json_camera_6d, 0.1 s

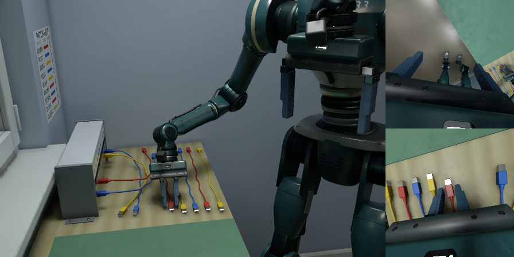R -66 222 1189, 9 98 -18, -99 7 -10, 24. L 198 -18 601, 4 94 33, -73 -20 65, 110. Base. Camera 615, -4 -94 -33
{"right": {"position": [-0.066, 0.222, 1.189], "rotation": [0.083, -0.190, -0.978, -0.992, 0.075, -0.098], "gripper": 0.024}, "left": {"position": [0.198, -0.018, 0.601], "rotation": [-0.679, 0.266, -0.684, -0.733, -0.200, 0.650], "gripper": 0.110}, "base": [0.000, 0.000, 0.000]}

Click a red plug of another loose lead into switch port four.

{"right": {"position": [-0.066, 0.222, 1.189], "rotation": [0.083, -0.191, -0.978, -0.992, 0.075, -0.098], "gripper": 0.000}, "left": {"position": [0.198, -0.018, 0.601], "rotation": [-0.679, 0.266, -0.684, -0.733, -0.200, 0.650], "gripper": 0.110}, "base": [0.000, 0.000, 0.000]}
